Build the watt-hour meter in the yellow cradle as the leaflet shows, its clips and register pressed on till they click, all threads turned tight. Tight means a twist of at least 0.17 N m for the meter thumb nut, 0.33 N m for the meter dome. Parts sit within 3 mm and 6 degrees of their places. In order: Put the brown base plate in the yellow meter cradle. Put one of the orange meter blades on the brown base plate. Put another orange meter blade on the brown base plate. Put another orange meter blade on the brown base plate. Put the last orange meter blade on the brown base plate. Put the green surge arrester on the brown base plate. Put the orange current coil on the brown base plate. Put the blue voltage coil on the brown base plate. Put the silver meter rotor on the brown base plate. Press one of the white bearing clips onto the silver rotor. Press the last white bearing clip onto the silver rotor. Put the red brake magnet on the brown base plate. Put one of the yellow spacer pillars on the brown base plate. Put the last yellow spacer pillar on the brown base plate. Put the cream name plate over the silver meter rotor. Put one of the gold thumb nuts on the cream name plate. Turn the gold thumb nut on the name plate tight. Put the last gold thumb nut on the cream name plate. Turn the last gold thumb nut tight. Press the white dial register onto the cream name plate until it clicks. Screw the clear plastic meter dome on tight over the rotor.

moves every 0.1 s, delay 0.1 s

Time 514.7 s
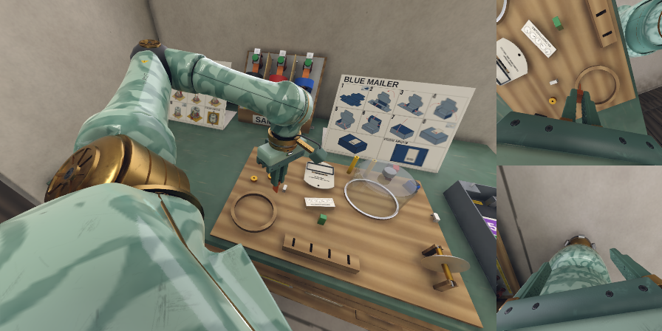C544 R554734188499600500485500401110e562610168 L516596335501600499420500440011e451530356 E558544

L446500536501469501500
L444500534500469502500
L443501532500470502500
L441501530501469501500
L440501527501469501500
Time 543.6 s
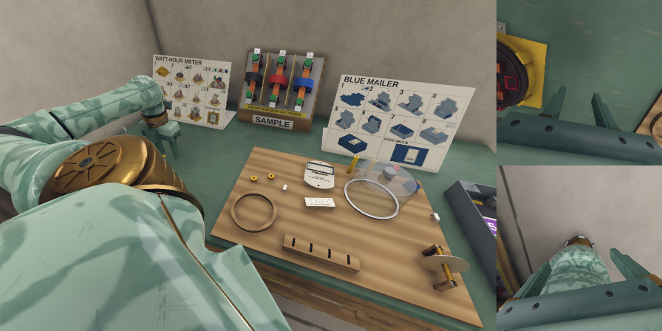C544 R554734188499600500485500401110e563610168 L432606372499600499595501468048e396551310 E558544

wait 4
L500500501
hold
hold
hold
B502499499
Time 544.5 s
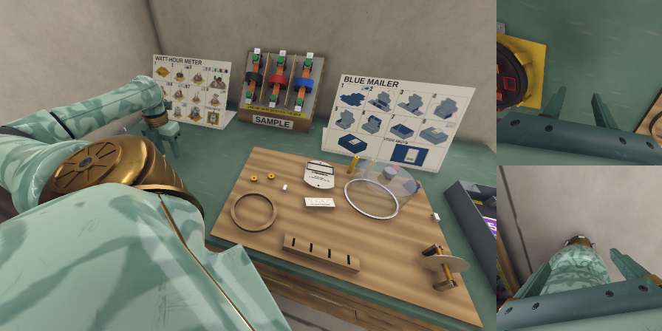C544 R554734188499600500485500401110e562610168 L432606372499600499595501468048e396551310 E558544

B506495495
B513490490
B520486485
B525482480
B529479477
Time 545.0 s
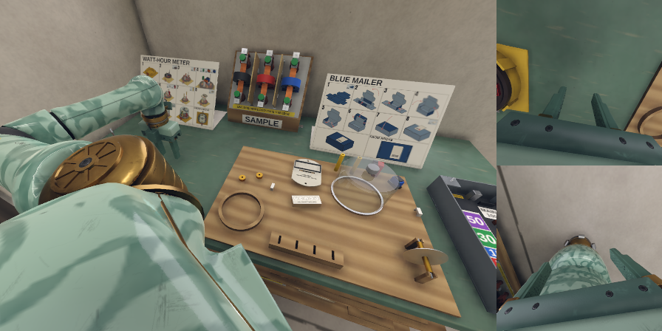C544 R554734188499600500485500401110e561610169 L432606372499600499595500468048e393551310 E558544

B532477476
B533476475
B532476475
B529478477
B526481480
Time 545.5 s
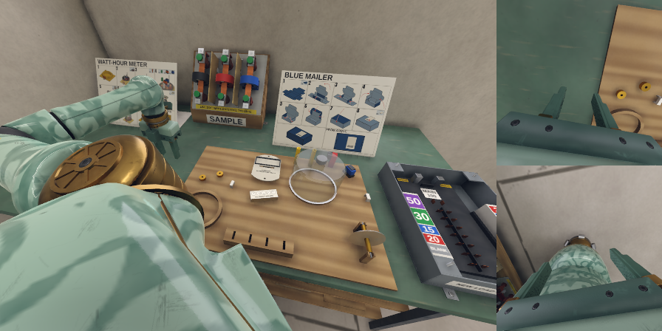C544 R553734188499600500485500401110e561610169 L432606372499600499595501468048e392551310 E558544

B521485484
B515490488
B508494493
hold
hold
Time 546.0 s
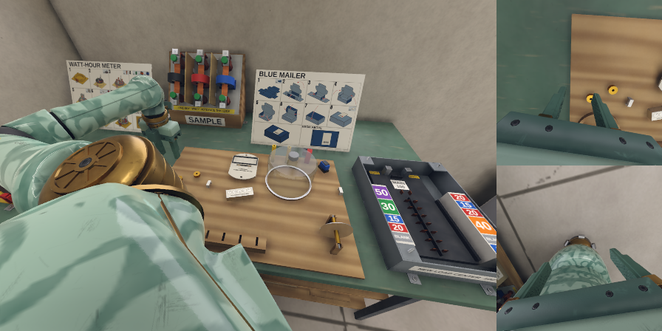C544 R553734188499600500485500401110e562610168 L432606372499600499595501468048e395551310 E558544

hold
hold
hold
hold
hold
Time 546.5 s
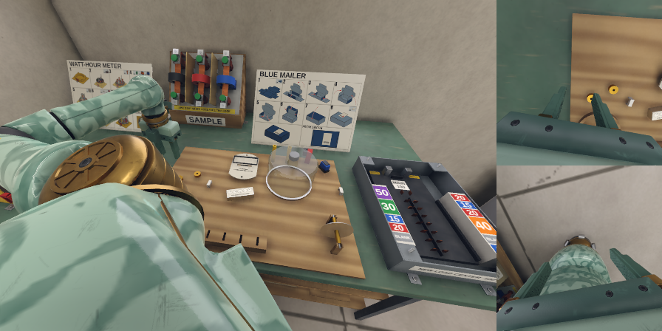C544 R554734188499600500485500401110e562610168 L432606372499600499595501468048e396551310 E558544

L509498500500502500500
L521496500500504500500
L538493500500507500500e509494521
L552490501500510500500e515494530
L559488501500512500500e520491536
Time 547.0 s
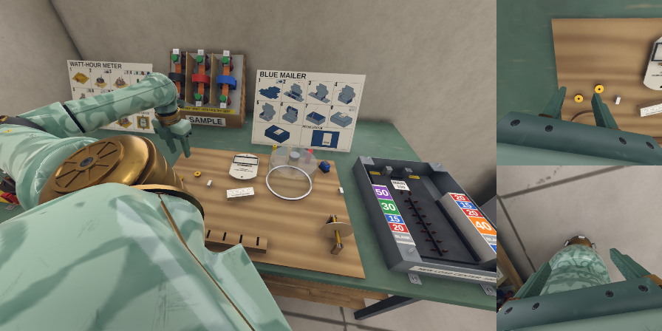C544 R554734189499600500485500401110e563610168 L445604373499600500592501461048e398549315 E558544

L562488500500512499500e525490539
L563488500500512499500e531490540
L563488501500512499500e536490541
L564488501500512499500e541491539
L564487501500513499500
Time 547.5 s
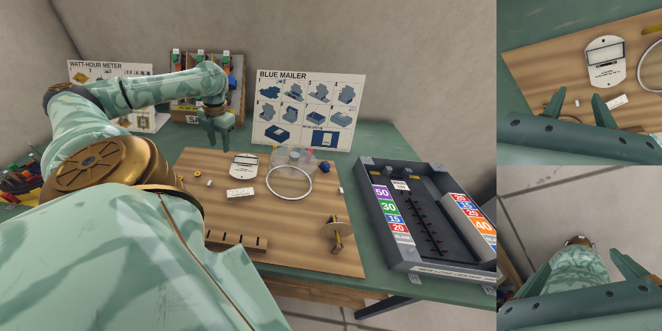C544 R554734188499600500485500401110e562610168 L479597373499600500580500440048e413544337 E558544

L563487500500513499500
L563488500500512499500
L563488501500512499500
L563489501500512499500
L563491501500512499500
